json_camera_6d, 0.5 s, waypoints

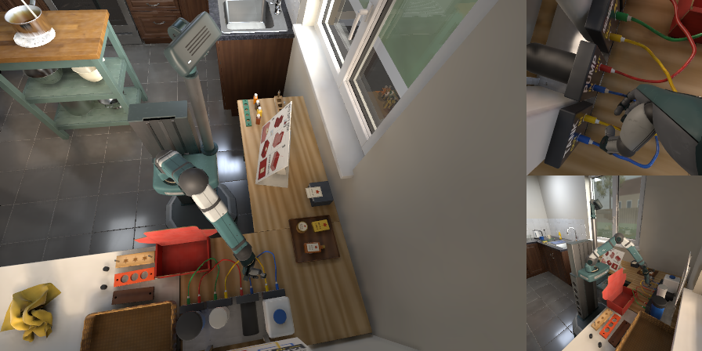R -9 475 1105, 73 59 36, -62 34 70, 14, tips 18 27 107, 17 68 108, 6 43 73. Base. Camera 2037, 6 -44 -89
{"arm": {"position": [-0.009, 0.475, 1.105], "rotation": [-0.290, 0.736, -0.611, -0.624, 0.339, 0.704], "gripper": 0.014, "thumb": [0.018, 0.027, 0.107], "index": [0.017, 0.068, 0.108], "middle": [0.006, 0.043, 0.073]}, "base": [0.000, 0.000, 0.000]}

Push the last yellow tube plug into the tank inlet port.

{"arm": {"position": [-0.083, 0.408, 1.061], "rotation": [-0.016, 0.902, -0.431, -0.838, 0.223, 0.498], "gripper": 0.006, "thumb": [0.018, 0.033, 0.106], "index": [0.018, 0.062, 0.108], "middle": [0.006, 0.043, 0.074]}, "base": [0.000, 0.000, 0.002]}
